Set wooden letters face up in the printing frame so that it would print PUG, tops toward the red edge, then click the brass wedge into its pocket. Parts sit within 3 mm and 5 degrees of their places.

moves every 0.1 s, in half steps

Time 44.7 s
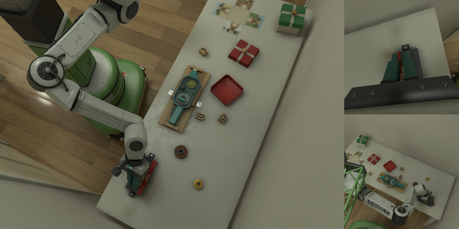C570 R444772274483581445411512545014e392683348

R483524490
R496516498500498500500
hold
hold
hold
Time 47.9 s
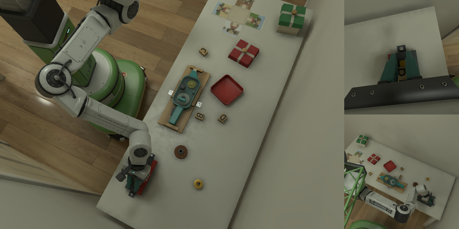C570 R443779273475582448410500544021e396687344

hold
hold
R500500502500500502479
hold
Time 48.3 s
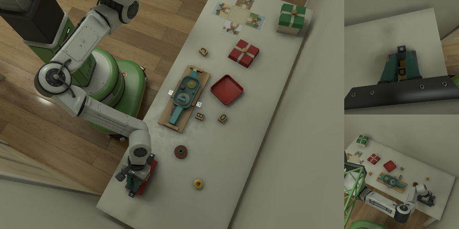C570 R443778273475582448410500544021e396687344

R500500500500500500500
hold
hold
hold
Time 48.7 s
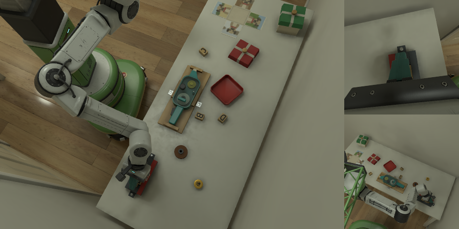C570 R443778273475582448410500544000e396687344

hold
R500506500
R500512500
R500516500
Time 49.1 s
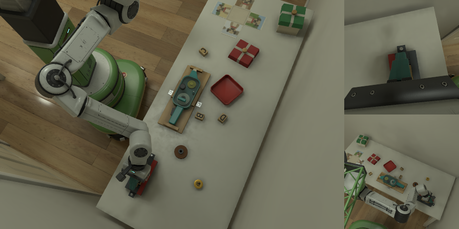C570 R443780273475582448410500544000e396688344

R500516500
R500520500
R500526500
R498530500
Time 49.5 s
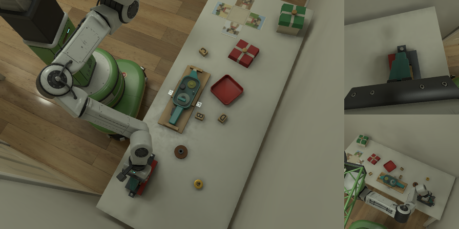C570 R443780273474581447410500543000e396689344

R498532500
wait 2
R498524500
R500512502504500498540
R500492502502500498540
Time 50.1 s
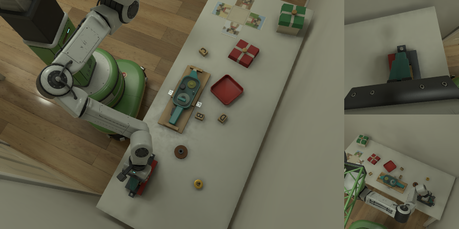C570 R443780273474581448410499543000e396689344

R500468502502500498540
R503438506500500500540
R506426515500500500540
R508428519500500500540
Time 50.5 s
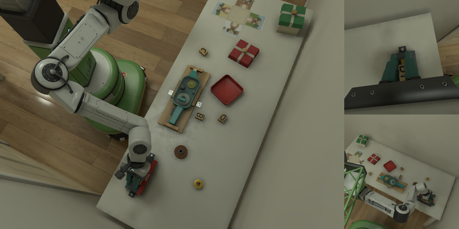C570 R444770274475582448410500543022e395681346

R508436519500500500540e484476514
R508454515500500500540e485494510
R503474510500502500540
R501488506500500500540
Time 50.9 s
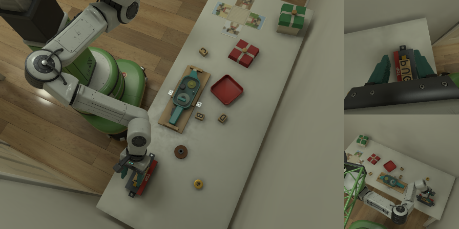C570 R445760278475582448410500543053e393677349

R502496502500500500536
R500500500
hold
hold
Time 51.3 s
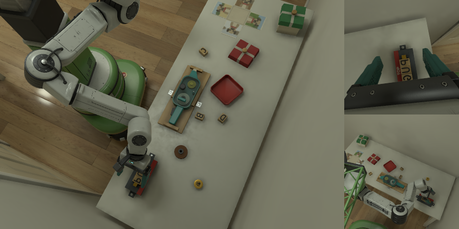C570 R445759278475582448410500544094e393676349

hold
hold
hold
hold
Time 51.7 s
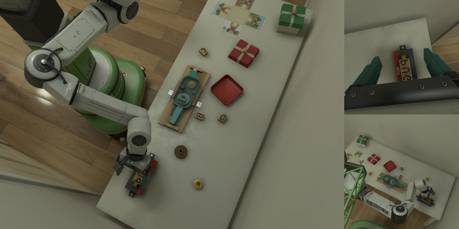C570 R445759278475582448410500544094e393676349

hold
hold
hold
hold
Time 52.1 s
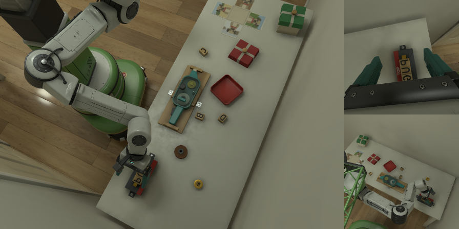C570 R445759278475582448410500544094e393676349

done
